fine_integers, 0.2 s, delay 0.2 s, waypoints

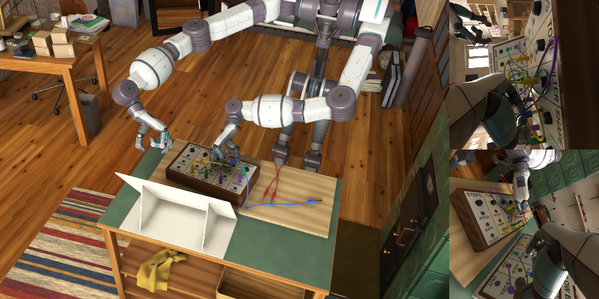R 880 -453 1006, 48 14 -87, -27 96 0, 35, tips 23 20 140, 23 96 142, 9 54 93. L 737 -174 920, 54 67 -51, -81 59 -8, 0, tips 23 -43 134, 27 -69 137, 9 -56 78. Base. Camera 1870 211 2044, -71 -26 -66, -38 92 4
87979,-45301,100579,-3604,25955,1013,3490,2328,1998,14000,2302,9634,14155,894,5423,9329,73668,-17405,92041,-10183,18913,4762,0,2278,-4311,13402,2698,-6903,13693,892,-5625,7801,0,0,0

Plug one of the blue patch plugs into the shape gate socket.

87990,-45282,100529,-3604,25954,1015,3531,2252,1926,14021,2304,9677,14143,895,5473,9247,73421,-17665,91944,-10150,18911,4815,0,2508,-5538,12889,2971,-5639,12970,891,-5548,7769,-44,-41,-5
